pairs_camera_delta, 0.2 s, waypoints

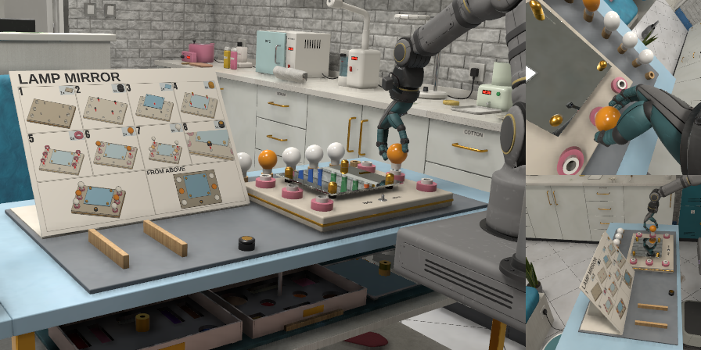R 293 -52 1457, 17 97 -18, -43 24 87, 49, tips 13 9 105, 20 70 105, 6 70 105. Base. Camera 1234, 4 -97 -24

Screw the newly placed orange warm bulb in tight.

position x=+0 y=+1 z=-1 rotation rx=+1.6 ry=-36.8 rz=-9.2 grip=+1 thumb thumb_x=+0 thumb_y=-1 thumb_z=-1 index index_x=+0 index_y=+0 index_z=+1 | base forward=+0 left=+0 turn_left=+0.0
